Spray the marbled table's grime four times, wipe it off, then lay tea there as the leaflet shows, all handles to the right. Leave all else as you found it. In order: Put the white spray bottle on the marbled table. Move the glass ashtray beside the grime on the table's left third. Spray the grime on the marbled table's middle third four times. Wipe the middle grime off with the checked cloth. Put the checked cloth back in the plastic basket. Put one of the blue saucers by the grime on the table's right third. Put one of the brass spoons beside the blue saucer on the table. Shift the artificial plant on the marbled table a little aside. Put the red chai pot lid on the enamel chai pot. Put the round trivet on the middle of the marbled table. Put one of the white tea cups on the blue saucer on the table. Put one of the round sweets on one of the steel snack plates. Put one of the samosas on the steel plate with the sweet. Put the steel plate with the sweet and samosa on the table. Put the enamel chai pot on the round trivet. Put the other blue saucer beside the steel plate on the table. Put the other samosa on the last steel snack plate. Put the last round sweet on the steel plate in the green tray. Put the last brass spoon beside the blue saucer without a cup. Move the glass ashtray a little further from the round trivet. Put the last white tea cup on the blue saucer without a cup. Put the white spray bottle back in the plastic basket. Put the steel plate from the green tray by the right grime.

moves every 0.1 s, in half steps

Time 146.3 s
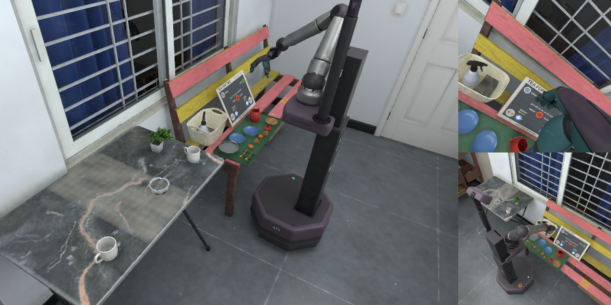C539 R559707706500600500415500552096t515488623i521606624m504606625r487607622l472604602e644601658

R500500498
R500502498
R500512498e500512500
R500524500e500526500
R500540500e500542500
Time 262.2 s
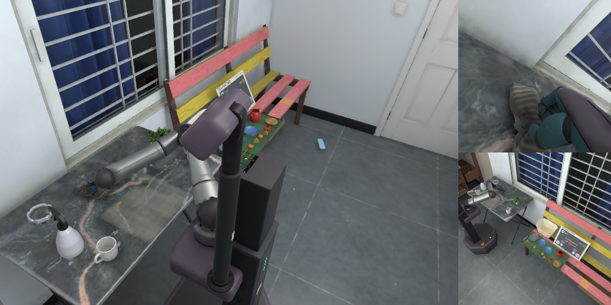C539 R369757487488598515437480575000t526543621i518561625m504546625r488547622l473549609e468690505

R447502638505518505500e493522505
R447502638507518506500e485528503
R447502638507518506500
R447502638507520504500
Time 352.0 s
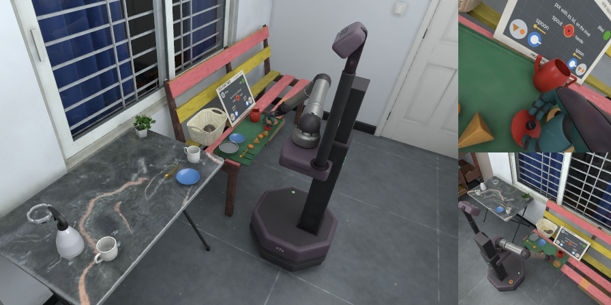C539 R590814724500600500433500574033t515523624i524571625m506571625r490540566l478539560e645694661

hold
Ri500496500
Rt500504500i500496500m500495500
Rt500504500i500496500
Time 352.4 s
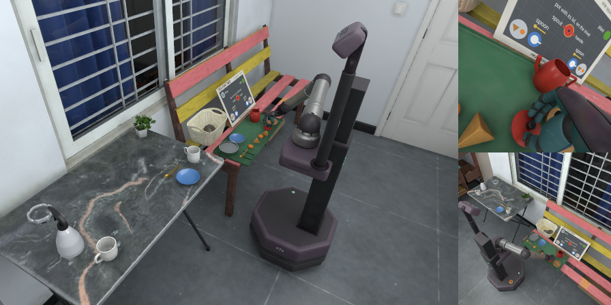C539 R590814724500600500433500574022t515529624i524566625m506564625r490540566l478539560e645694661

Ri500496500m500495500
Rt500504500i500496500m500495500
Rt500503500i500496500m500495500
Rt500504500i500496500m500495500
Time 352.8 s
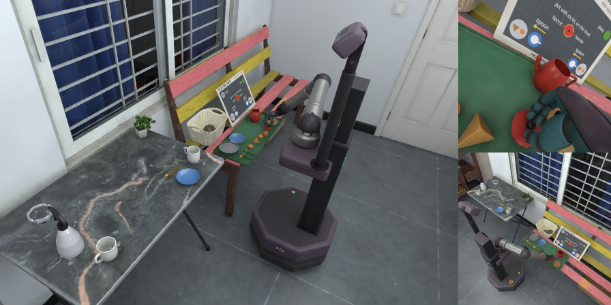C539 R590814724500600500433500574012t516533624i524561625m506559625r490540566l478539560e645694661

Rt499504500i500496500m500495500
Rt499499500i500496500m501500500
Ri500495500
Rt500506498i500499499m500497498r500500499l501500499
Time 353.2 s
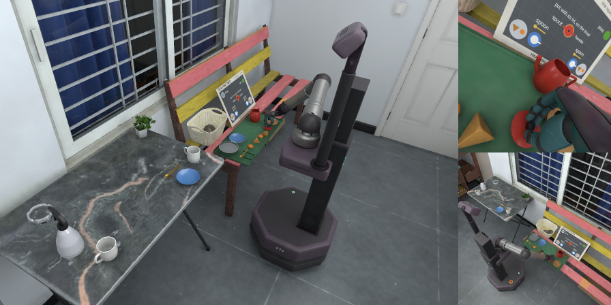C539 R590813724500600500433500574011t515531625i524557626m507558626r490540566l478539560e645694661

Rt501513497i499498499m499494498r500500497l501500497
Rt501511497i499500499m499495498
Rt501510497i499497499m500495498r500500497l501500497
R500490500t501510497i499495498r500500497l501500497
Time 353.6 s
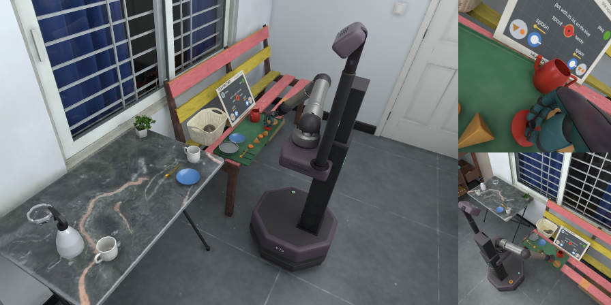C539 R590814724500600500433500574008t515535624i523559625m506557625r490540563l479539557e645694661

R500478500r500500497
R500450498r500500497l500500498
R500418498500504500500r500500497l500500498
R492392507500508500500
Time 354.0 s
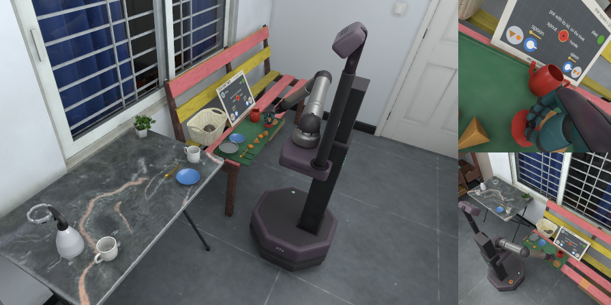C539 R590808724500600500433500574008t515535624i523559625m507557625r490540560l479539554e645689659

R478380524500512500500r500501497l500501498
R457390548498514500500
R433410573500516500500
R416434592500516500500
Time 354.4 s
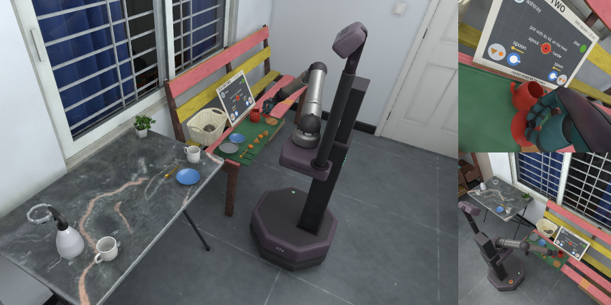C539 R584790732500600500439500580008t515535624i523559625m507557625r491541557l479540552e633676657

R406452604500516500500m499494498r499501499l500501499
R409464599500514500500
R420474585502510500500
R442482561502508500500t501512496m500494497r500502499l500501499
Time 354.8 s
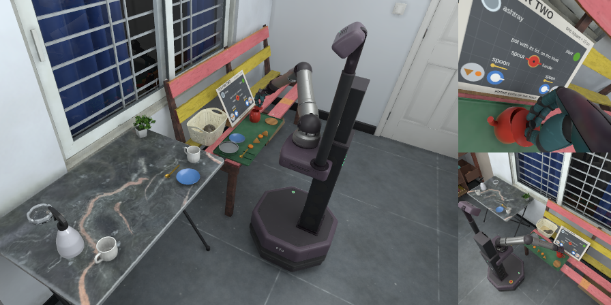C539 R570785748500600499445501584008t516535624i523559625m506556626r490542556l478541551e614679660

Rt500510497
R484494515m500495497
hold
R498498500m500495498
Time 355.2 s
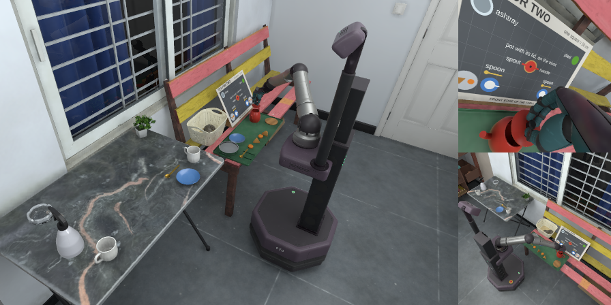C539 R567784751500600500447500585008t515535624i523559625m506557625r490543556l478542550e609681661

hold
hold
R503514497
R505530497
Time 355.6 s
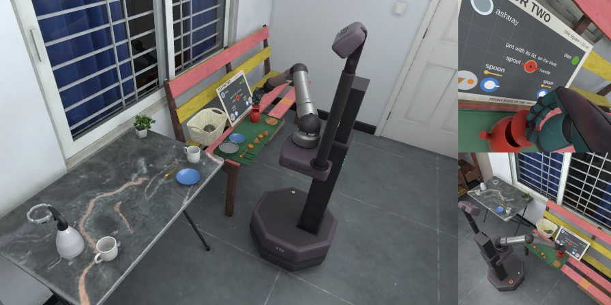C539 R567785751500600500447500585008t515535624i523559625m506557626r490543556l478542550e609681661

R505542495500500498500
R505542497
R503536497
R500530498
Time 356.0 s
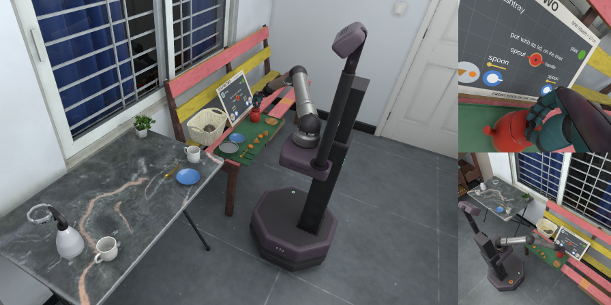C539 R568792750501600500447501585008t515535624i523559625m506557626r490543556l478542550e609685663

R500518498502500500500
hold
hold
hold
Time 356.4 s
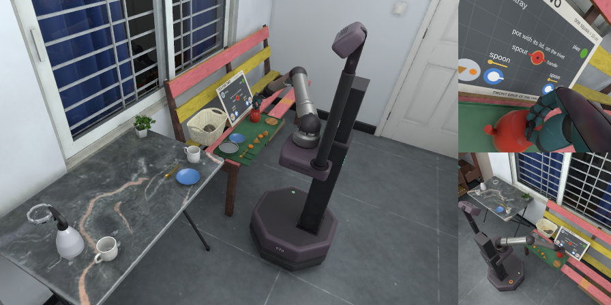C539 R568794750501600500447500585008t515535624i523559625m506557626r490543556l478542550e609687663

hold
Rt500505499i500498500m500497499
R500498498t500499500i500499500m500499500
Rt500498500i500502500m500502500
Rt500496500i500504500m500504500
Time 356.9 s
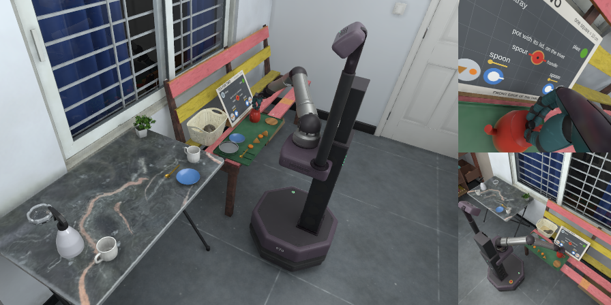C539 R568794750501600500447500585012t515532624i524560625m506558626r490543556l478542550e609687663

Rt500490500i500511500m500514500r500499502l500499501
Rt500489500i500511500m500515499r500496504l501498505
Rt500492500i500508500m500510500r500499505l500499504
Rt500497500m500503500r500499503l501498504
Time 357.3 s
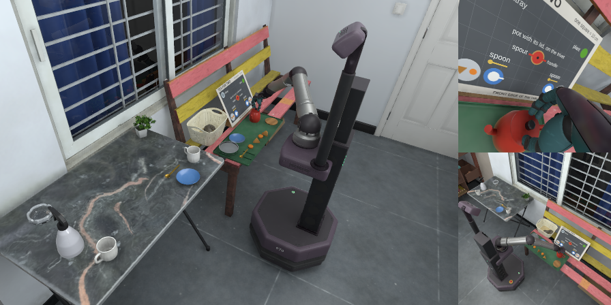C539 R568794750501600500447500585035t515522624i524571625m507572625r490541560l478540554e609687663

Rr500501505l500499504
Rl501499504
R500486498
R500464498r500500502
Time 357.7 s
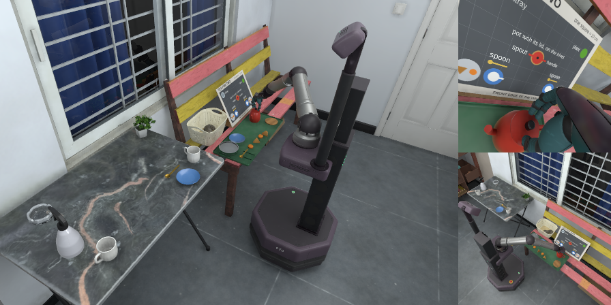C539 R568793750501600500447500585035t515522625i524571625m507572626r490541564l479539559e609687663

R507438497l500500501
R515418497r500499501
R536432494r500499501
R566474488
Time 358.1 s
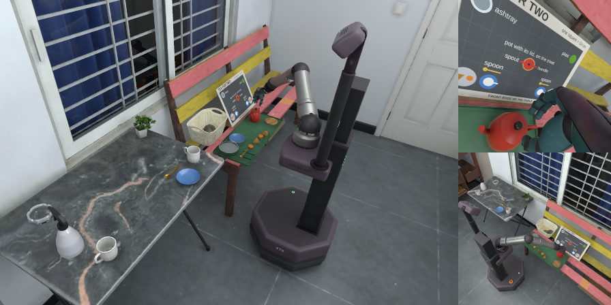C539 R571783750501600501447500585035t515522625i524571625m507572626r490540566l479539559e611680661

R591522485
R606552484
R608566483
R606570482
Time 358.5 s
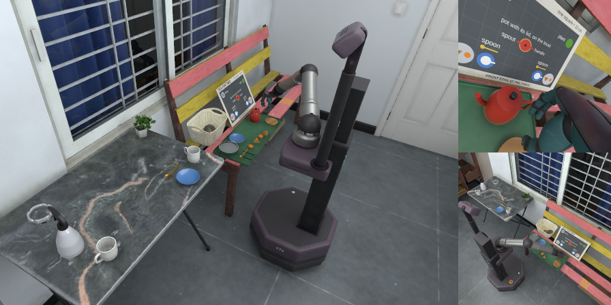C539 R587790748501600500447500585035t515522625i524571625m507572626r490540566l479539559e623681661

R596566482
R579556485
R557540490
hold
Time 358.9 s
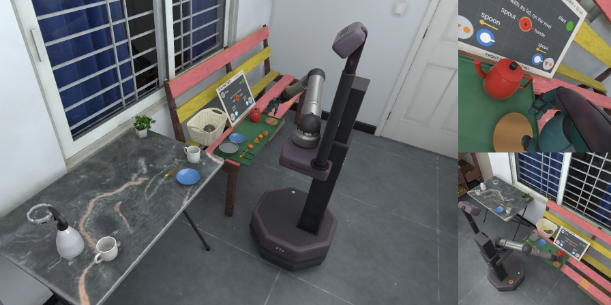C539 R598798746500600501447500585035t515522625i524571625m507572626r490540566l479539559e635687662

hold
hold
hold
hold
Rt500495500i500506500m500505500
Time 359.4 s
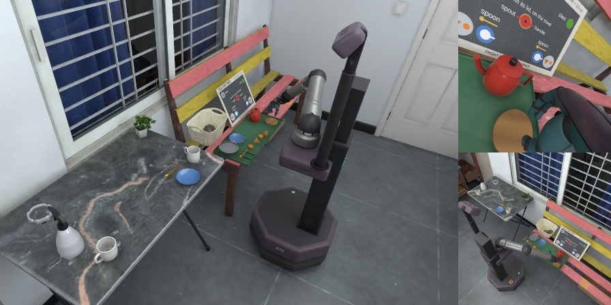C539 R600800746500600501447500585035t515522625i524572625m507572626r490540566l479539559e637688662

Rt500483500i500518500m500517500
Rt500471500i500528500m500527500
Rt500475499i500525499m500529499
Rt500481498i500515499
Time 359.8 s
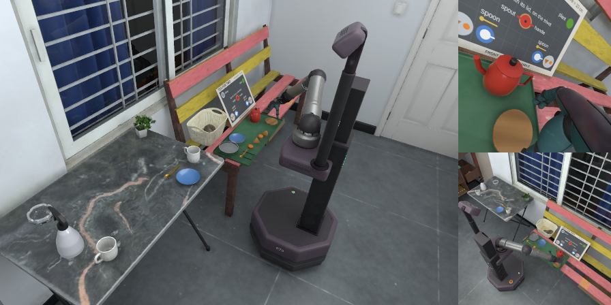C539 R600800746500600500447500585091t515494625i524600625m507601626r490540566l479539559e637688662

Ri500507499
Ri500504499
hold
hold
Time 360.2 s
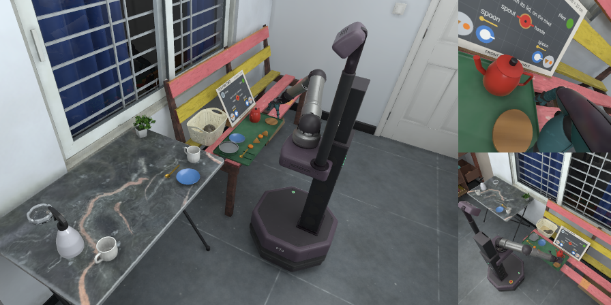C539 R600800746500600500447500585096t515488623i524603625m507606625r490540566l479539559e637688662

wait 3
R500504498
R500524498
R499550496
R499572496498500502500
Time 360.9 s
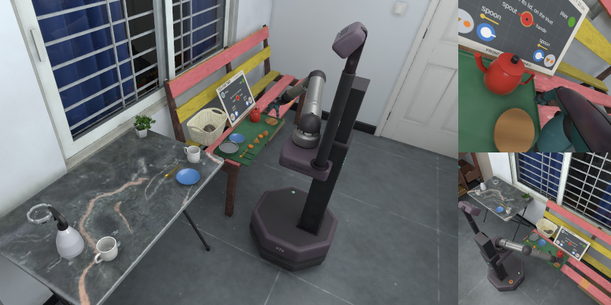C539 R600803746500600500446500584096t515488623i524603625m507606625r490540566l479539559e637691662

R498582498
R500576498
R500560498
R500536498
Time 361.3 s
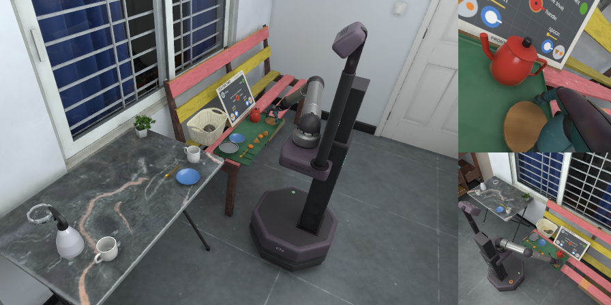C539 R600815745500600499446501584096t515488623i524603625m507606625r490540566l479539559e638701665

hold
hold
hold
hold
Rt500504501i500499500m500497500
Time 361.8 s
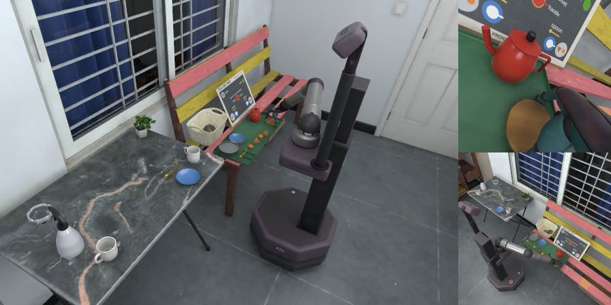C539 R599817745500600499447500584096t515488623i524603625m507606625r490540566l479539559e638703665

Rt500509501i500490500m500487500
hold
Rt500504501i500498500m500500501
Rt500512503i500503500m500502501r500500499l500500499
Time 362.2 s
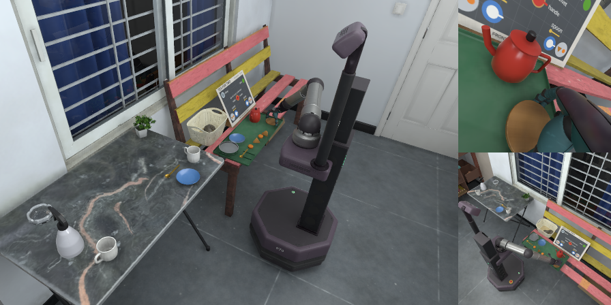C539 R600817745500600499447500585090t515492623i524597625m507597625r490540566l479539559e638703665

Rt500518504i499499502m500498501r500500497l501500497
Rt500519503i499494502m500492500
Ri499489503m500489500r500500497
Rt501515501r500500497l501500497
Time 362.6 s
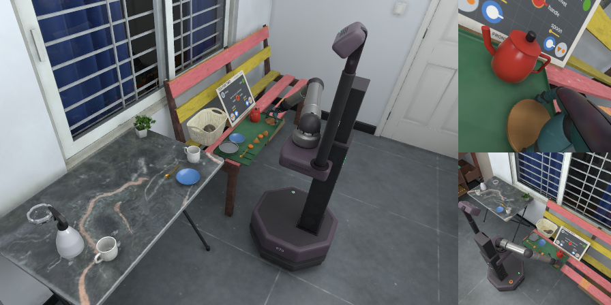C539 R600817745500600499447501585090t515497625i524602626m507601626r490540563l479539557e638703665

hold
Rm500491500r500500497
R500500498t501517502i499491502r500500497l500500498
hold
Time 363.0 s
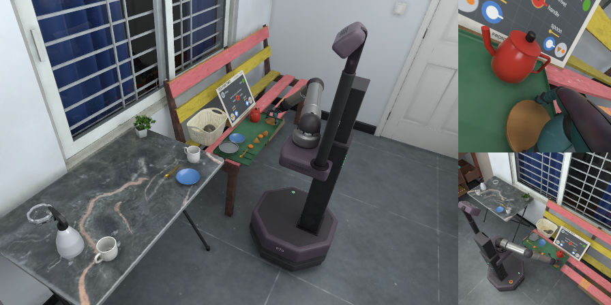C539 R599817745500600499447500585090t515495624i524600626m506599626r490540560l480539554e638703665

hold
R500494498t500518502i499492502m500493500r500501498l500501499
R500482498
R500468498
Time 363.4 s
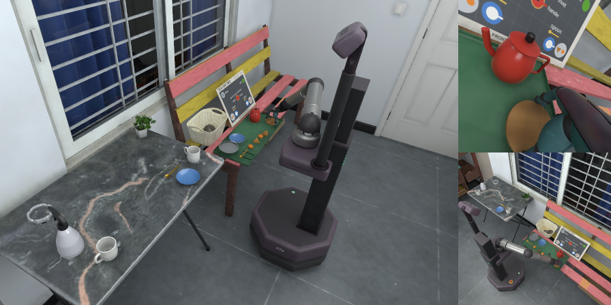C539 R600816745500600499447500585090t515495624i524599626m506599625r491541557l479540552e638703665

R500454500r499501499l500501499
R498458498
hold
Rt501518502r500502499l500501499
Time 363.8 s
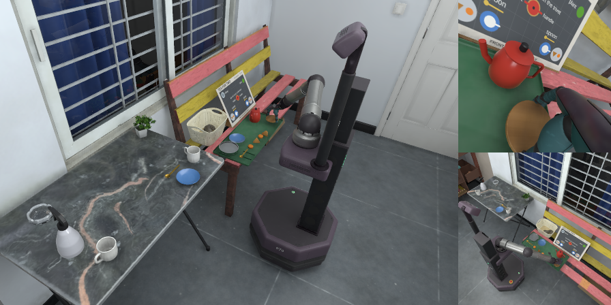C539 R599811745500600499447500585090t515495624i524599626m506599625r490541557l478541551e638698664

hold
hold
R499470496
R492440490
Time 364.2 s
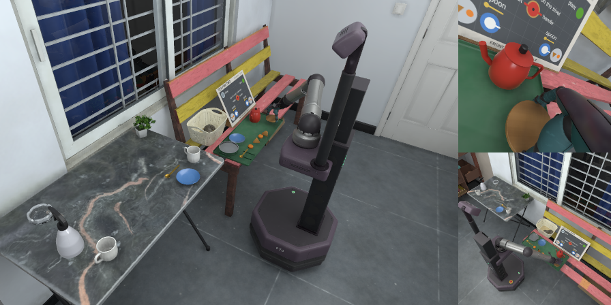C539 R599809745500600499446501584090t515495624i524599626m506599625r490543556l478542551e638697664

R477408473
R459392454
R441392432
R428402417
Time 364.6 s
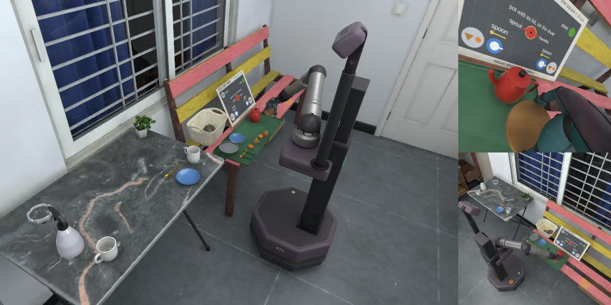C539 R594795740500600500447500585090t515495624i524599626m506599625r490543556l478542551e634681659

R417416404
R412428397
R407438392
R405444389
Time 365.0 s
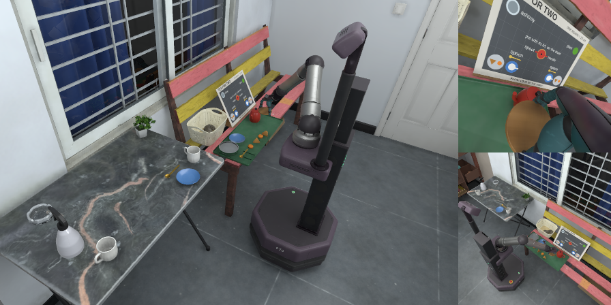C539 R580783724500600500447500585090t515495624i524599626m506599625r490543556l478542551e625665651

R404450389
R404452387
R404454387
R404454387
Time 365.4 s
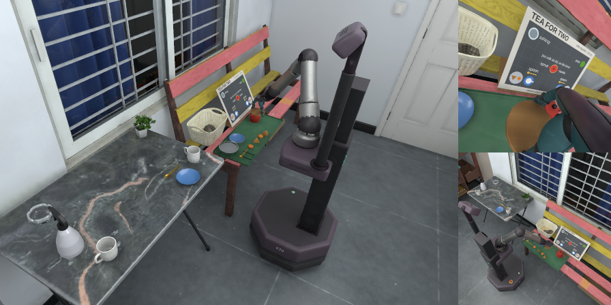C539 R563775705500600500447500584090t515495624i524599626m506599625r490543556l478542551e612653641

R404456387
R404454387
R404454387
R404454389
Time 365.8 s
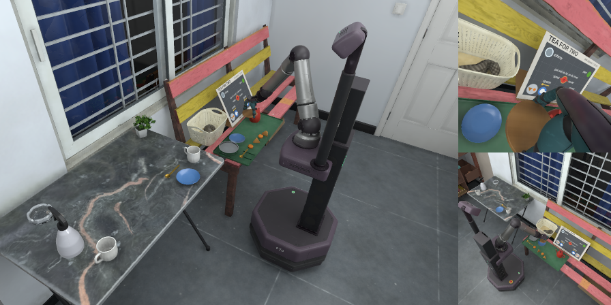C539 R548768687500600500447500584090t515495624i524599626m506599625r490543556l478542551e596645626

R409456394
R412458399
R415462404
R416462406
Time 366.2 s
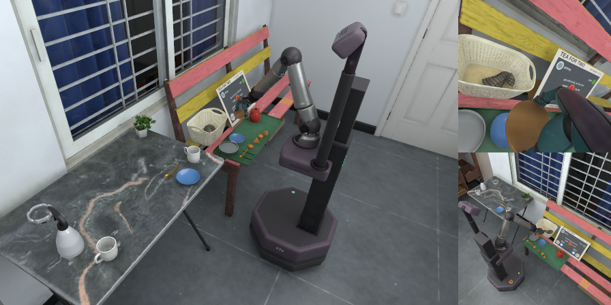C539 R534762672500600499447501585090t515495624i524599626m506599625r490543556l478542551e582641607

R417460404
R414458399e445508359
R410458396
R407456394
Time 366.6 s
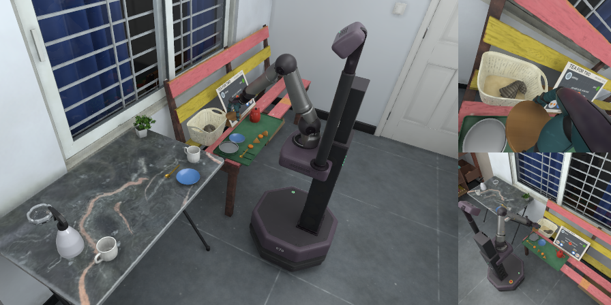C539 R522756658500600499447501585090t515495624i524599626m506599625r490543556l478542551e573641585

R403456391
R402454388
R402454386
R402454386
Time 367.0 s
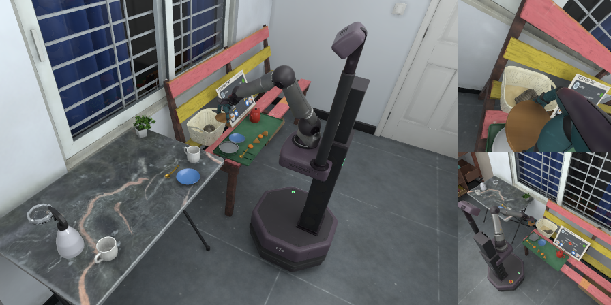C539 R504749639500600500447500585090t515495624i524599626m506599625r490543556l478542551e568646564

R404454387
R404454387
R404456387
R404456389
